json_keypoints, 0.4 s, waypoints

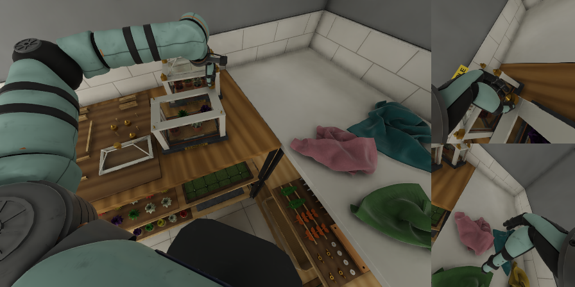R 428 -300 287, 0 0 -100, 98 20 0, 81, tips 13 -10 103, 18 89 104, 3 90 105. L 608 230 166, 0 0 -100, -99 -17 0, 21, tips 13 -22 105, 20 -57 106, 5 -54 105. Base. Head 20 47. Camera 156 27 493, 50 23 -83, 34 -94 -6
{"right": {"points": [428.2, -299.7, 406.6, 378.8, -310.2, 286.7, 477.3, -289.8, 286.5], "thumb": [12.6, -10.4, 103.3], "index": [17.8, 89.0, 104.3], "middle": [3.4, 89.6, 105.3]}, "left": {"points": [608.4, 229.7, 286.3, 587.9, 226.0, 166.3, 628.6, 233.0, 166.3], "thumb": [12.6, -21.6, 104.6], "index": [19.8, -56.6, 105.7], "middle": [5.0, -54.5, 105.5]}, "base": [0.0, 0.0, 0.000], "head": [0.351, 0.819]}

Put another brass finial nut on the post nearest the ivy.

{"right": {"points": [427.2, -301.0, 406.6, 378.2, -310.9, 286.4, 476.8, -291.0, 286.7], "thumb": [12.6, -10.3, 103.3]}, "left": {"points": [569.6, 273.7, 335.7, 539.4, 273.1, 215.7, 599.5, 274.5, 215.7], "thumb": [12.7, -12.7, 104.5], "index": [19.8, -65.5, 105.7], "middle": [4.9, -65.4, 105.3]}, "head": [0.348, 0.820]}
